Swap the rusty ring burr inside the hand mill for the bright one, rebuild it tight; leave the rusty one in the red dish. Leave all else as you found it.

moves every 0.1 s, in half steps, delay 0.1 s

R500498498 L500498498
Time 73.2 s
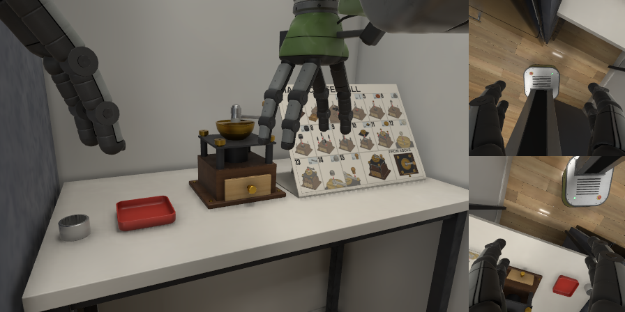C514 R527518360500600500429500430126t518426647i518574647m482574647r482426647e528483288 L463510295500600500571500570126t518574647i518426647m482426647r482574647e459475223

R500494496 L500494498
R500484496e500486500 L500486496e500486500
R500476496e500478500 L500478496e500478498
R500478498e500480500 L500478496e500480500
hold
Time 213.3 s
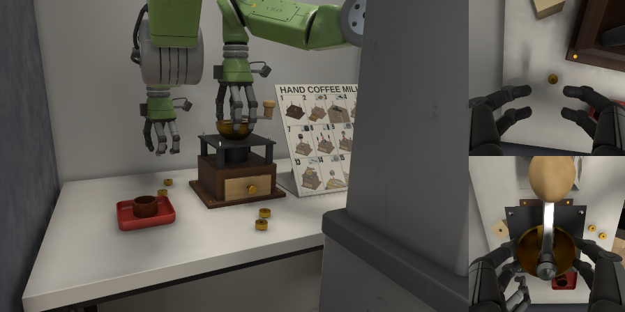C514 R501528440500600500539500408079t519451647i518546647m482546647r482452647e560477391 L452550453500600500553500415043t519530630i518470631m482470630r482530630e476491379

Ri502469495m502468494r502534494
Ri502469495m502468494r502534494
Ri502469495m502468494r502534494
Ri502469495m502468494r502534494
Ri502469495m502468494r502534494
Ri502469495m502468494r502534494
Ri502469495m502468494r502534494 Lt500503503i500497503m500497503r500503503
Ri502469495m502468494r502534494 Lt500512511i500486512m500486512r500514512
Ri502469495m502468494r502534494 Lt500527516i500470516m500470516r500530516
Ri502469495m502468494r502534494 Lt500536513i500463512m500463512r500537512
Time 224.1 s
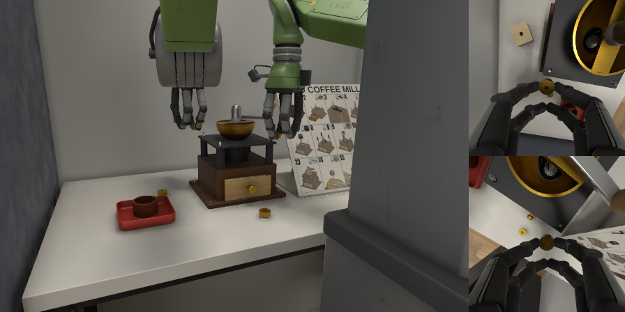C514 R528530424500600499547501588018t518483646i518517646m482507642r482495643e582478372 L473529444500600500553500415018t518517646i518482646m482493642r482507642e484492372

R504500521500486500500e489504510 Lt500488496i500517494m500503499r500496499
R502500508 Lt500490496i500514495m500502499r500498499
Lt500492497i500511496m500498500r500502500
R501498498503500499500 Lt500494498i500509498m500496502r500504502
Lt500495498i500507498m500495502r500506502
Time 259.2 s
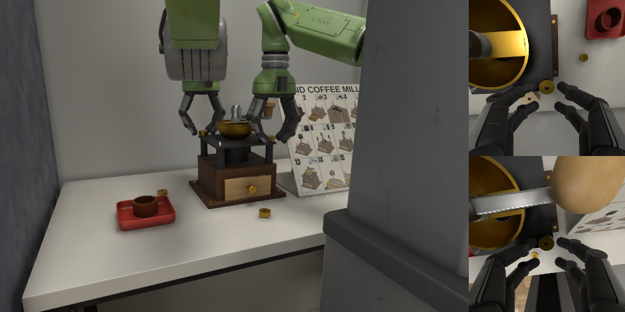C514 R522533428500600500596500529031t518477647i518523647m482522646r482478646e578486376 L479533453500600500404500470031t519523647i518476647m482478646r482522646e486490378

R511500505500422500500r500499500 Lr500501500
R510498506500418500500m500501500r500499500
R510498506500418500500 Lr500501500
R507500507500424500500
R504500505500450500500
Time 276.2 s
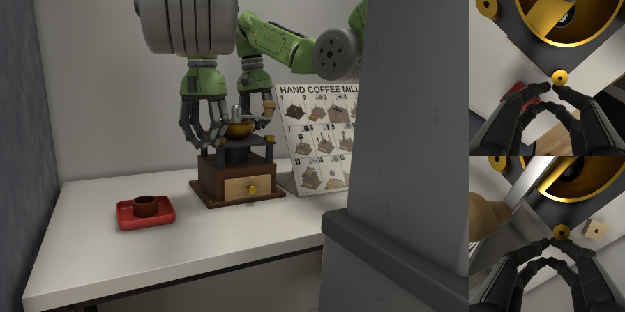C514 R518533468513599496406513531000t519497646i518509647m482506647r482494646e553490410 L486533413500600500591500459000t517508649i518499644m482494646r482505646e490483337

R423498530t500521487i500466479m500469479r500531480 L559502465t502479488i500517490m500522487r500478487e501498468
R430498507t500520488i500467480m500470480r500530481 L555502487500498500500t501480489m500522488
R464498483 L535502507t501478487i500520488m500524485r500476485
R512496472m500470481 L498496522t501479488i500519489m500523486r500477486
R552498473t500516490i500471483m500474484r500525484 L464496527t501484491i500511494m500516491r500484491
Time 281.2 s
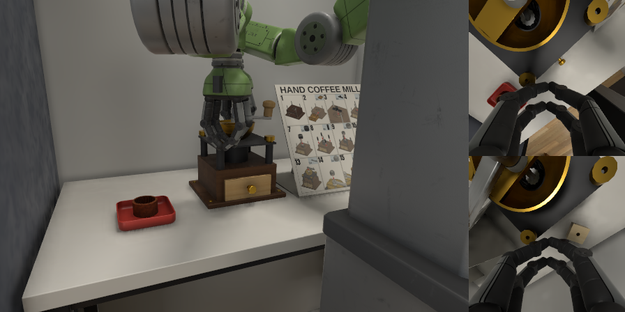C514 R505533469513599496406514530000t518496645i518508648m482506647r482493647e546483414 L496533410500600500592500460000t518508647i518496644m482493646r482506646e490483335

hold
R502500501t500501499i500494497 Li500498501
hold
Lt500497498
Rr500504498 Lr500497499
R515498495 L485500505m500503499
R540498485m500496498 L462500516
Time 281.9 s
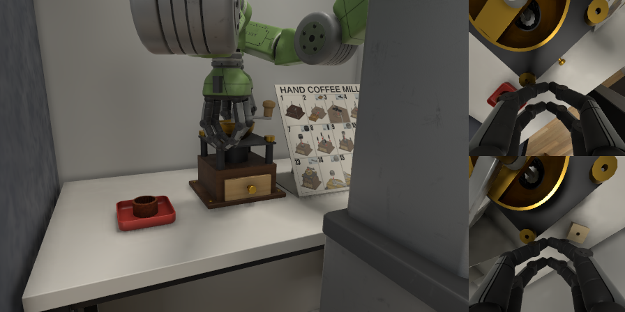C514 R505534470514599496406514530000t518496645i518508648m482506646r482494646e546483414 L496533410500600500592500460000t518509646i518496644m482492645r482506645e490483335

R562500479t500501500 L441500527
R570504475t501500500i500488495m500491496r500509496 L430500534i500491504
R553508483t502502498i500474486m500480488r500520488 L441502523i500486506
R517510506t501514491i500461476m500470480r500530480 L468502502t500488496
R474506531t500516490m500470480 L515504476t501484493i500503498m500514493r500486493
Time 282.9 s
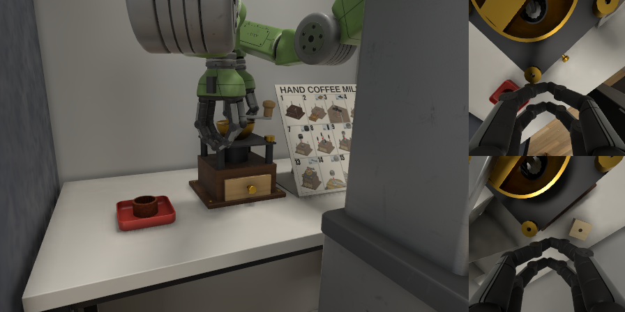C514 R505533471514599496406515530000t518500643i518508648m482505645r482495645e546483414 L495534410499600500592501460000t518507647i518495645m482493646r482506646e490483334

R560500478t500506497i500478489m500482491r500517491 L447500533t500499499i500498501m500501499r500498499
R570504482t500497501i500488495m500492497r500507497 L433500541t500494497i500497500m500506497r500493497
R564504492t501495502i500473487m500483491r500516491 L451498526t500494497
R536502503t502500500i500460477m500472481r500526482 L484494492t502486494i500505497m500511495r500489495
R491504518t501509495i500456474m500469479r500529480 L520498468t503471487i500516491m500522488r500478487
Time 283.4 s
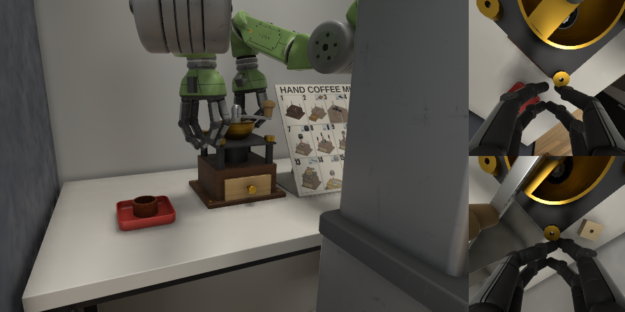C514 R516533468513599497406513532000t518506640i518519651m482505646r482495645e554487409 L484534415502600499591498459009t516520650i518496644m482493646r482505647e489482338

R445504525t500508494i500461476m500470480r500529481 L555498461t502466483i500525484m500531480r500469479
R426498518t500498501i500482492m500489496r500510496 L563502473t501480489i500521488m500527484r500473483
R442498495t500510494i500463477m500470481r500529482 L547502500t501488494i500511494m500517491r500483490
R485498479t500511494i500463477 L511500521t500495498i500501500m500507497r500493497
R532498475t500512494m500469481r500530481 L474498527t500499499i500497502m500502499r500498499
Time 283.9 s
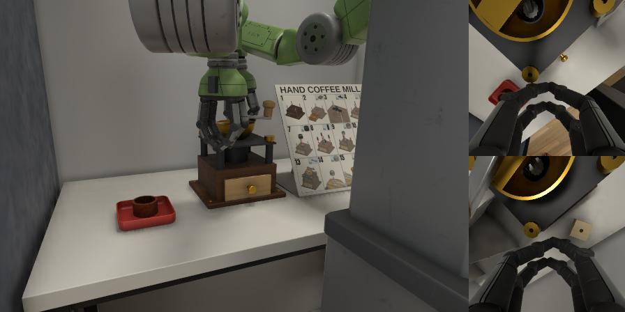C514 R505534471514599496406515531000t518504641i518510648m482505646r482495645e546483414 L495534410500600500592500460000t518507646i518497643m482494646r482505646e490483334

R562498475t500509495i500467480m500473483r500526484 L447498529i500494502r500498498
R571500480t500502499i500476488m500482491r500517491 L433500536m500502498
R556510490t501497501i500475488m500484491r500515492 L443500528t500493497
R525518508t501507496i500459477m500472482r500526483 L476502497t501490496i500499500m500508496r500491496
R480502525t500511494i500463477m500470480r500530481 L521498466t501485493i500515492m500520490r500480489
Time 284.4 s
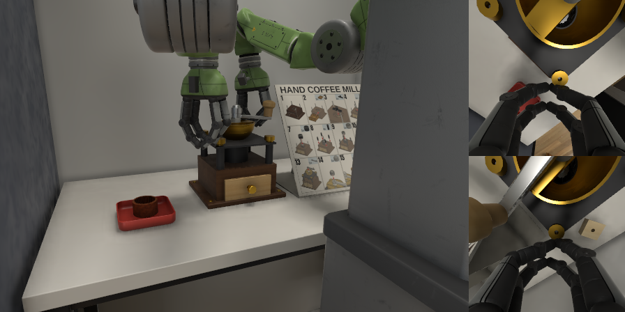C514 R517534467513599496406513531000t518504641i518510649m482505646r482495645e554487409 L483534415500600500592500460000t518508646i518494644m482493645r482506645e489482338

R441496527i500463477 L560498452t500479488i500526484m500530482r500470481
R430494511r500530481 L569498467
R447496491i500463476m500469480 L551500496t500480489i500526485
R485500479t500512493r500530481 L514500520r500470481
R531500477t500506497i500471483m500477487r500522488 L473500528t500503502i500494504m500497502r500502502
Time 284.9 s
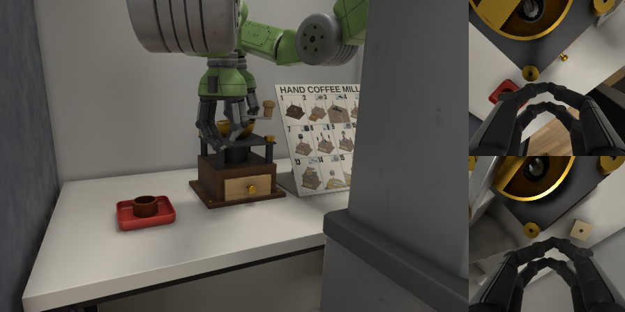C514 R505533470514599496406515530000t518504641i518510649m482505646r482495645e546483414 L495534409499600500592501460000t518505645i518496643m482495645r482504645e490483334

R560500478t500499501i500481491m500487494r500513494 L446498530t500500501i500495504m500499502
R569500479t500493503i500491496m500497499r500503499 L432500538t500500499i500489504m500497501r500503500
R554510489i500488496r500503499 L443500528t500494497i500489504m500502498r500497498
R527516510t501501502i500470488m500484492r500515493 L476500497t501490495i500501498m500508495r500491495
R485510521t501512493i500459478m500474483r500526484 L517498473t502475489i500518490m500520489r500480489
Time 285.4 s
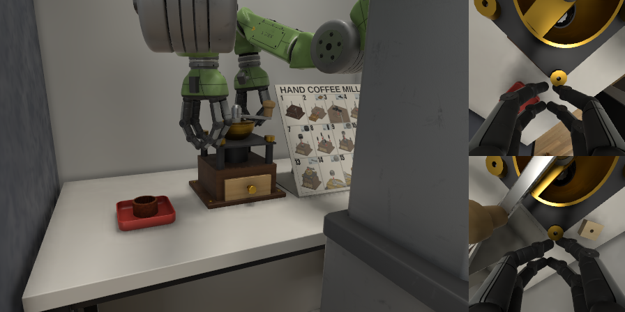C514 R517533468513599497406513532000t518499643i518513649m482506646r482494646e554487409 L484534414501600499591499460010t516520649i518493645m482493646r482506646e489482338

R440498529t500517489i500465477m500469479r500531480 L555498461t502468484i500527483m500529482r500471481
R428496515t500517489m500470480 L566500468t501479488i500524485
R446496493t500516491i500465478m500470481 L550500495r500472482
R486498477 L515500518
R530498474t500516491m500469481r500531481 L474500527t500483490i500521488m500524486r500476485
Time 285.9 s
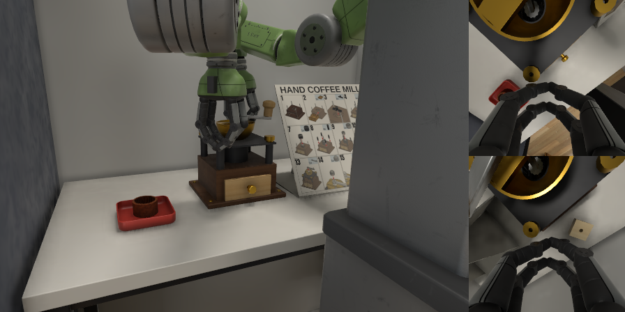C514 R505534471514599496406515530000t518500643i518509648m482505645r482495645e546484414 L495534410499600500592501460000t518507645i518497643m482495644r482504645e490483334

R561500477t500511494i500473484m500477487r500523487 L447498529t500489494i500510495m500514492r500485492
R572502478t500502499i500482492m500487494r500513494 L433500536t500494498i500497502m500504498r500495498
R556506485t502495502i500480492m500489494r500511495 L443500528t500495499i500490504m500499500r500499500
R523510505t502505497i500466482m500477486r500523486 L479500496t501494498i500497501m500506497r500494497
R480500525t501513492i500463476m500469479r500530480 L522498464t501486493i500512493m500519490r500482490
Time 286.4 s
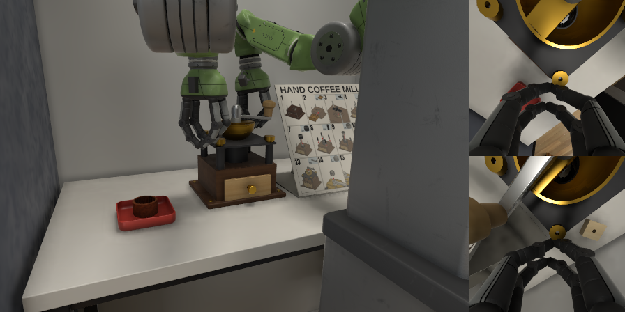C514 R517534467513599496406513531000t518502642i518510649m482505646r482495646e554488409 L483534415500600500592500460000t518508646i518497643m482492645r482505645e489482338

R440496529m500469480r500530480 L559498454t500479488i500524485m500529483r500472482
R428496515r500530481 L567498471m500528483
R445498494t500513493 L550500498i500524486
R485500479 L514500520t500479488r500472482
R532500475t500510494i500467480m500473483r500527484 L474500527t500482490i500520488m500524486r500476485
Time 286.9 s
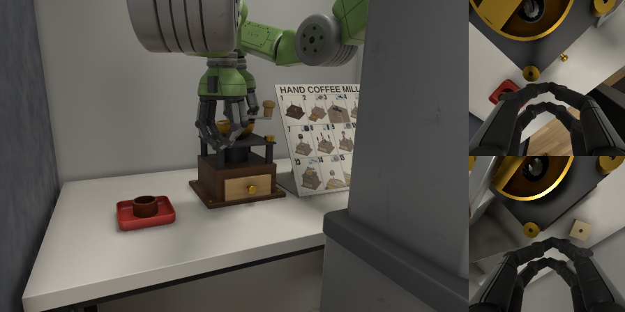C514 R505534470514599496406515530000t518503641i518509648m482505646r482495645e546484414 L495534410499600500592501460000t518507646i518498643m482495644r482504645e490482335

R561498477t500503498i500477488m500482491r500517491 L447500529t500489494i500509495m500514493r500485492
R570500477t501497501i500487494m500492496r500507496 L431500535t500494497i500496501m500504498r500495498
R556508485t502496502m500491496 L440502529t500495498i500490504m500499500r500500499
R529514502t501502499i500469485m500480489r500520489e514496497 L468502502t501493497i500497501m500506497r500494497e497502512
R508502517t500514492i500465477m500470480r500531480e500490507 L492500479t501486494i500512494m500519491r500482490e502496482
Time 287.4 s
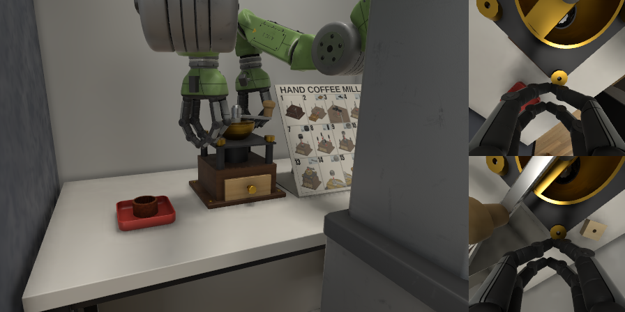C514 R518533467513599496406513531000t518501642i518510648m482505646r482494646e554488409 L483534415500600500592500460000t518508645i518497643m482492645r482506645e489482339

R501496510i500465477m500470480r500531481e494490513 L499498478t500479488i500524485m500529482r500472482
Ri500465477 Lt500480489m500528484r500472483
R499496497t500513493m500469480 Li500524486m500527484
Lt500480489r500472483
Rt500511494i500468480m500473483r500526484 Lt500483490i500520489m500524486r500476486
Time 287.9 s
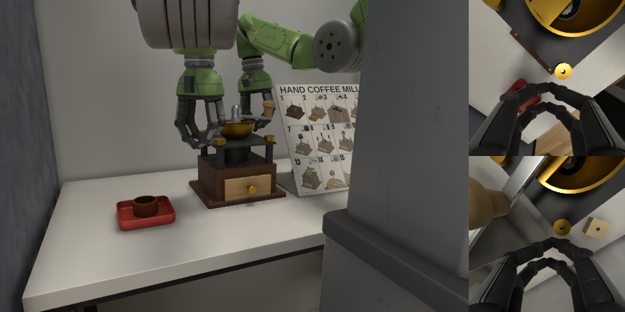C514 R518533469514599496406514530000t518503641i518509648m482505646r482495645e554486410 L483534412500600500592500460000t518507645i518497642m482495644r482504644e490481336

Rt500504498i500478488m500482490r500517491 Lt500490495i500511495m500514493r500485492
Rt500497502i500488495m500492497r500507497 Lt500497498i500501500m500504498r500495498
Rt500494503i500493497m500497499r500502499 Lt500500499i500497502m500499500r500500499
Rt500494502m500497498 Li500497502r500500499
Ri500494497m500497498 Lt500499499i500498501r500499499
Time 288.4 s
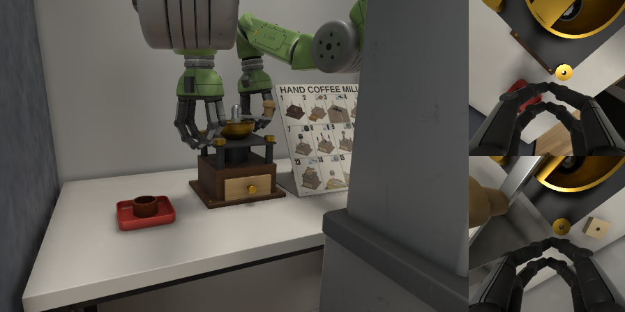C514 R518533469514599496406514530000t518499643i518509649m482506646r482493646e554486410 L483534412500600500592500460000t518509646i518495644m482492645r482506645e490481336

R502498497m500497498
R502498497 Lt500492496i500511494m500512494r500488494
Lt500484491i500522486m500523486r500477486
Lt500484492i500522487m500523486r500477486
Lt500492496i500511494m500513493r500487493
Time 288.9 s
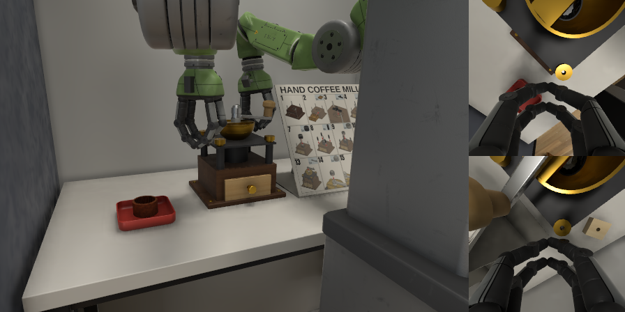C514 R518533469514599496406514530000t518496643i518508648m482506646r482493646e554487410 L483534412500600500592500460000t518506644i518496643m482494644r482504644e490481336

Rt500494502i500501501m500502501r500498501 Lt500499500i500501500m500503499r500497499
Lt500502501i500497502m500498501r500502501
Lt500502501
Ri500499499m500499500r500501500
Ri500498499 Lt500493496i500510495m500510495r500490495
Ri500498499m500498500r500502500 Lt500484491i500521487m500521487r500479487
Rt500502498i500488494m500491495r500508495 Lt500481489i500526483m500526483r500475483
Rt500511494i500476487m500480488r500520488 Lt500488494i500517490m500517490r500483490
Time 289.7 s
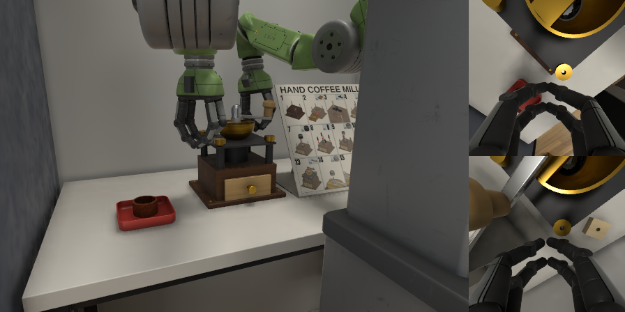C514 R518533469514599496406514530000t518490645i518505647m482506646r482493646e554487410 L483534412500600500592500460000t518506644i518496643m482494643r482504643e490481336

Rt500518490i500469480m500471481r500529481 Lt501495498i500507497m500507497r500493497
Rt500512494i500480488m500480488r500519488 Lt501502501i500497502m500497502r500503502
Rt500504498i500491495m500491495r500509495 Lt500503501r500504502
Rt500497501i500501500m500501500r500499500 Li500498501m500498501r500503501
Lt500499499i500502499m500503499r500497499
Lt500489495i500514492m500515492r500484492
Rt500501499i500497498m500497498r500503498 Lt500481490i500525484m500526484r500473484
Rt500510495i500485492m500485492r500515492 Lt500483491i500523486r500476485
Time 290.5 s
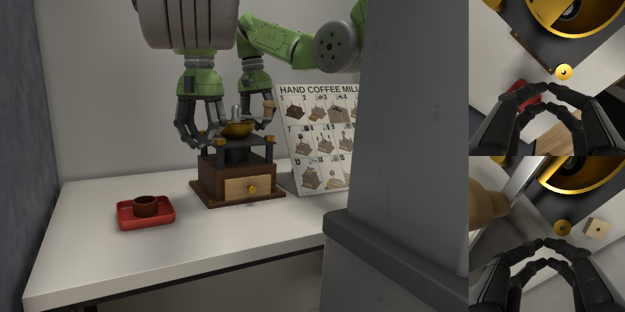C514 R518533469514599496406514530000t518488645i518502645m482507645r482493645e554487410 L483534412500600500592500460000t518506644i518495643m482494643r482504643e490481336

Rt500518490i500475483m500475483r500525484 Lt500491495i500513493m500515493r500486492
Rt500515493i500479487m500478487r500521488 Lt500499499i500504499m500505498r500496498
Rt500507497i500489494m500488494r500511494 Lt500503501i500497502m500498501r500502501
Rt501499500i500499500m500499500r500501500 Lm500498501r500502501
Rt501497500i500503501m500502501r500498501
Rt500497500i500503501r500498501 Lt500493497i500509495m500509495r500491495
Rt500499500m500501500 Lt500484492i500521488m500521488r500479488
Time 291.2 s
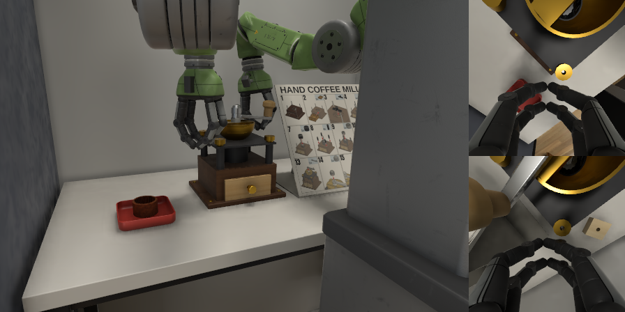C514 R518533469514599496406514530001t518486644i518503645m482507645r482492645e554487410 L483534412500600500592500460000t518507644i518495644m482493643r482505643e490481336

Rt500507498i500491495m500491495r500509495 Lt500481490i500526484m500526484r500474484
Rt500516494i500479487m500479488r500521488 Lt500488494i500518490m500518491r500483490
Rt500519491i500475483m500474484r500526484 Lt500496498i500508497m500508497r500493497
Rt500510495i500484491m500484491r500516491 Lt500503501i500498502m500498502r500503502
Rt500502499i500494498m500494498r500506498 Li500497501m500497501r500503501
Rt500496501i500502501m500503501r500497501 Lt500502500
R487498502i500503501m500503501r500497501 L513498494t500496497i500506496m500506496r500493496
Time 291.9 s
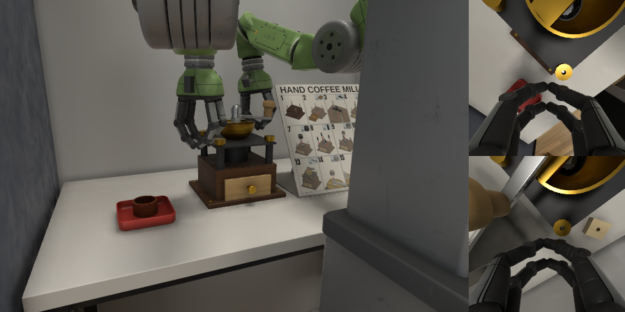C514 R518533469514599496406514530000t518489644i518501644m482506644r482494644e554487410 L483534412500600500592500460000t518508645i518493645m482491644r482507644e490481336

R449498514i500502501 L550498476t500487493i500519489m500519489r500481489
R423498519t500505498i500493497m500493497r500508497 L577500470t500482490i500526484m500526484r500475484
R435498503t500514494i500481489m500480490r500520490 L566500489t500487493i500518489m500519489r500482489
R471498482t500519491i500474483m500473484r500526484 L530500512t500494497i500509496m500509496r500491496
R518500474t500513494i500481488m500480489r500519489 L485498524t500502501i500499501m500499501r500501501
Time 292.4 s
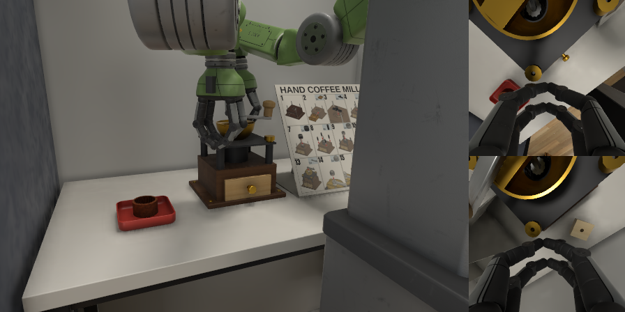C514 R506533471514599496406515530000t518490644i518500644m482505643r482495643e546483414 L495534410499600500592501460000t518506643i518496643m482494642r482504643e490482334

R553498474t500506497i500491494m500490495r500510495 L454498526t500503501i500495503m500497502r500504502
R573500472t501495501i500495498m500498499r500502499 L435500533
R566506472t502500498i500482490m500487492r500513492 L439502526i500486507
R532514494t501511493i500466479m500476484r500524484 L464498509m500501500r500499500
R489506526t500515493i500474483m500475485r500525485 L502500482t501487495i500497501m500509496r500490496
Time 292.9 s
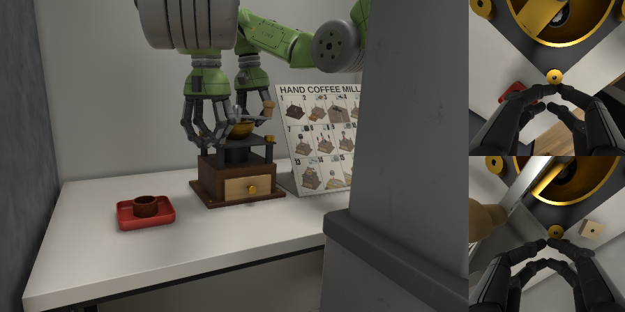C514 R518533466513599497406513531000t519491642i518502644m482505643r482494643e554488408 L484534414500600500591500460002t517515646i518497643m482491644r482508644e489481338

R447500538i500475484r500525486 L542500465t501483492i500517490m500521490r500479489
R429498524t500515493m500475486r500525486 L566500468t500480490i500526483m500527484r500472483
R443496498t500515493i500474483m500474485 L559500487t500482491i500525485m500527485r500473484
R477496476t500515493i500473483r500526485 L531498507
R520498470t500511495i500478487m500479489r500521489 L487498520t500483491i500526485r500473484
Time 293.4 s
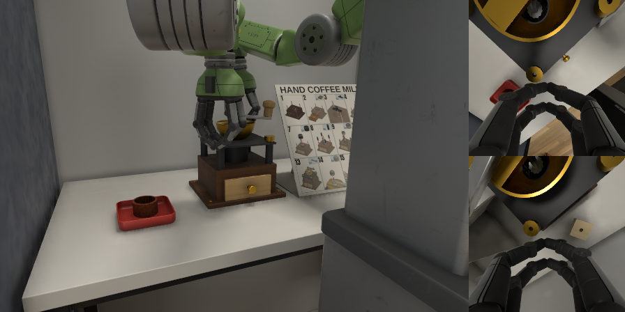C514 R506533471514599496406515530000t519492643i518502644m482505644r482495643e546483414 L495534410499600500592501460000t518505643i518495643m482494644r482504644e490482334

R553498474t500504499i500488494m500489495r500512495 L454498528t500486493i500520489m500521488r500478488
R573502477t500494502i500493497m500496499r500504499 L434500535t500491496i500508496m500512494r500488494
R570502482t501494503i500477488m500485492r500515492 L440500533t500495498i500493502m500502499r500498499
R542512505t500507496i500459476m500474483r500526483 L474500505t500498500i500494503m500502500
R506514518t500512493i500452474 L511498474t501489495i500508496m500514493r500485492
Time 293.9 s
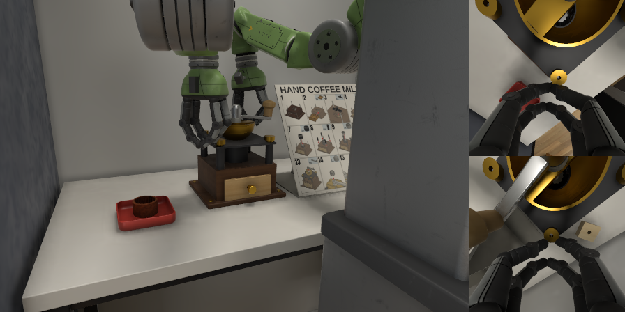C514 R516532468512599498406513532004t518495642i518515649m482505644r482495644e554487409 L483534415501600500592499460000t518508645i518498642m482493645r482505645e489481339

R458498526t500511494i500470481m500474484r500526484 L551496454t500481490i500521488m500526485r500474485
R430494518m500474484 L569498460t500479488i500524485m500528482r500472482
R437496499i500471481m500473484r500526484 L555500487i500524486m500528483r500473483
R468500483t500513494i500470481r500527484 L524502515r500473483
R516502477t500511495i500472482m500475485r500525485 L484500530t500481489i500522487m500526484r500474484
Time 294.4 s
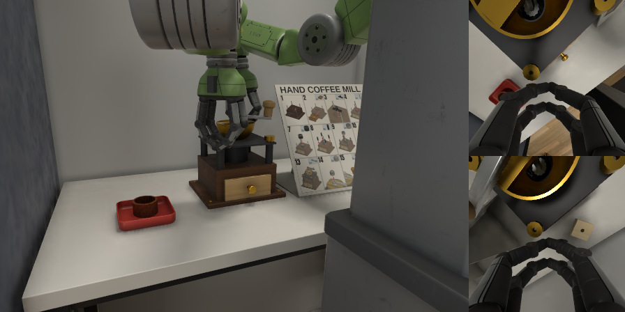C514 R506533470514599496406515530000t518495641i518504646m482505644r482495644e546483414 L495533409499600500592501460000t518507645i518498642m482494644r482504644e490482334

R554500477t500505498i500481489m500483491r500516491 L454500528t500487493i500513493m500517491r500483491
R573500477t500496502i500490495m500493497r500507497 L436498531t500492496i500499500m500507497r500493497
R571506480t500493503i500484492m500491495r500509495 L437500530t500495498i500489504m500499500r500501500
R540514503t500503497i500463480m500479487r500521487 L469502509t500494498i500493503m500502499r500498499
R501516517t500511493i500451473m500473483r500527483 L509500477t501487495i500509496m500515493r500485493
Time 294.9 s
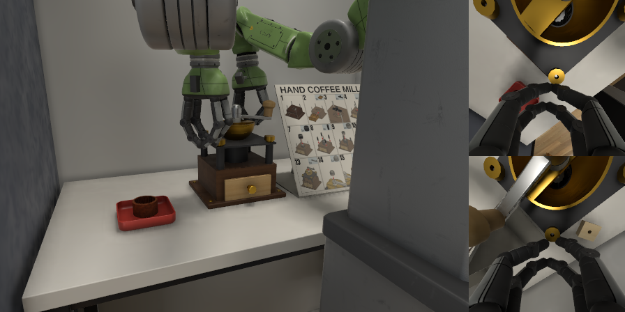C514 R516532467512599498406512532005t518495642i518516649m482505644r482494644e554488409 L483534415501600500592499460000t518509646i518496643m482492645r482506645e489481339

R454498528t500512494i500470481 L552498454t501480490i500523487m500526485r500474485
R431494517i500472482r500526484 L570496458t500480489i500526485m500528483r500472483
R441494497r500527484 L558498486i500525485m500528483
R471498482t500513494i500471481m500473484 L527500514
R516502477t500509496i500476485m500479488r500521488 L485502528t500481489i500523486m500526484r500474484
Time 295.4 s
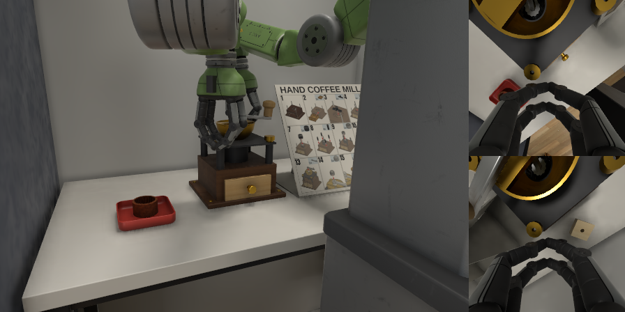C514 R506533470514599496406515530000t518494642i518503645m482505644r482495644e546483414 L495533409499600500592501460000t518506645i518497643m482494644r482504644e490482334

R553500478t500502499i500486492m500488494r500512494 L453500530t500488494i500514493m500517491r500483491
R571500476t501493503i500495497m500498499r500502499 L436498531t500493496i500501499m500508496r500493496
R566508480t501489506i500493498m500498500r500501500 L436500531t500496498i500490504m500499500r500501500
R538516502t500502500i500470487m500486493r500514493 L466502510t500494498i500493503m500502499r500498499
R500514519t500514493i500450475m500474485r500525485 L507500476t501487495i500509496m500515493r500485493
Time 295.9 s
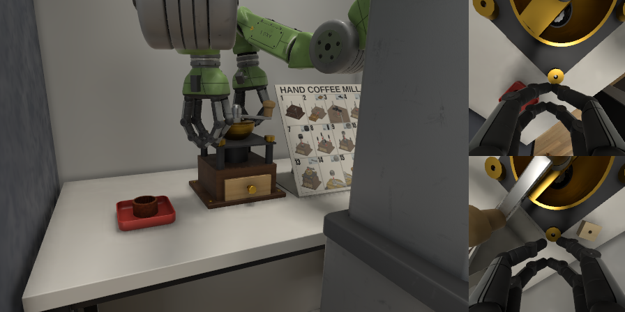C514 R516532467512599498406513532016t519491644i518523651m482506645r482494645e554488409 L483534415500600500592499460000t518510646i518497643m482492645r482506645e489481339

R456502527t500516492i500462477m500472483r500528483 L552498457t501480490i500522487m500526485r500474485
R431494517t500516492i500472482 L572496459t501479488i500525484m500528482r500472482
R439494496 L559498484i500525485m500528483
R470498480t500515492i500474482m500474484r500526484 L526500511t500480489r500473483
R516500477t500507496i500482489m500483490r500517491 L482502529t500481489i500523486m500526484r500474484
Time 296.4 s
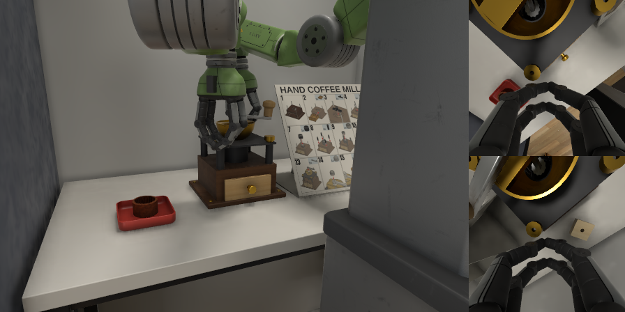C514 R506533470514599496406515530000t518493643i518503645m482505644r482495644e546484414 L495533409499600500592501460000t519506645i518497643m482494644r482504644e490482334

R553500478t500500499i500492496m500493497r500507497 L453500530t500488494i500514493m500517491r500483491
R574500475t501491503i500497499m500501500r500499500 L436498531t500493497i500501500m500508497r500493497
R568510476t501493503i500489495m500493496r500506497 L437500530t500495498i500490504m500499500r500501500
R537516501t500506497i500466483m500481489r500519489 L463502510t500494498i500488505
R497516520t500517491i500448472m500473482r500527483 L505502480t501491496i500500499m500507496r500493496
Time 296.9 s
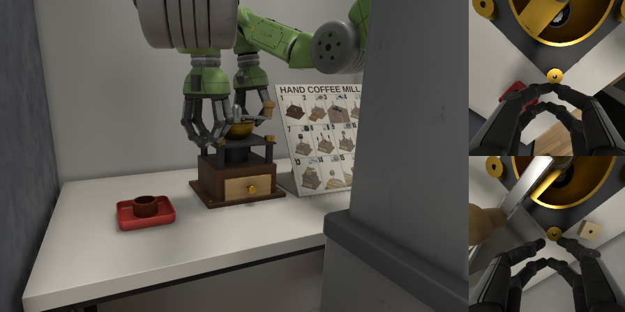C514 R517532467512599498406512532014t519491643i518521650m482506644r482494644e554488409 L484534415500600500592500460000t518511647i518498643m482492645r482506645e489481338

R453500527t500514493i500468480m500473484 L549500458i500503498m500507497r500493496
R430494518i500473482r500526484 L571496461i500505497m500508496r500492496
R441494497t500515493 L558498486t500501500i500498501m500501500r500500501
R472496481i500472482m500473484r500527484 L528500512m500500501r500500501
R517500475t500511495i500477487m500478488r500521488 L486500527m500500501
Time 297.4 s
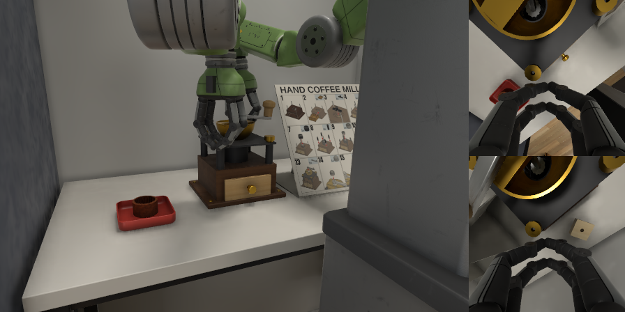C514 R506533470514599496406515530000t518493643i518503645m482505644r482495644e546484414 L495534409499600500592501460000t519508645i518494644m482493645r482506645e490482334

R553500478t500504498i500487493m500488494r500512494 L453500530t500494497i500507497m500508496r500492495
R573504477t500494502i500495498m500498499r500502499 L436500531t500493497i500501500m500508496r500493496
R570510482t500489506r500502500 L438502525t500494498i500488505m500501499r500499499
R538514500t500501500i500472487m500486493r500514493 L454496510t500490497i500483509
R504514512t500514493i500457477m500475485r500526485 L479500492t500485495i500492505m500508497r500492497
